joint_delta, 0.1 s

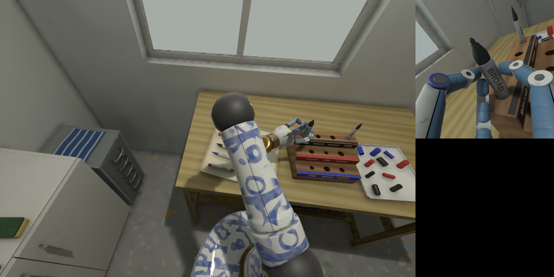R joints -32 58 -29 117 -105 65 -34, 576 -167 160, 54 -84 0, -45 -29 -85, 20, tips 0 -14 146, 26 15 148, -10 2 147. Torso joints 533. Base. Camera 14 161 750, 61 8 -79, 13 -99 0

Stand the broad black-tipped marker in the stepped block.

R499491497506497499497514t500490500i506504499m490508500 B500500500
